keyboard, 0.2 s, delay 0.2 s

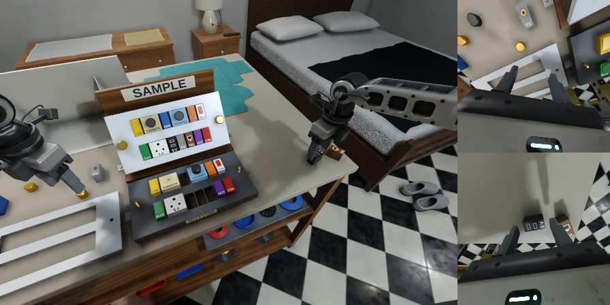R 272 457 415, 0 100 0, 82 0 57, 62. L -370 390 252, 1 100 0, 97 -1 -26, 62. Base. Head -8 48. Camera 505, 0 75 66, 100 0 0

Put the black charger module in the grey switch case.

R> f1
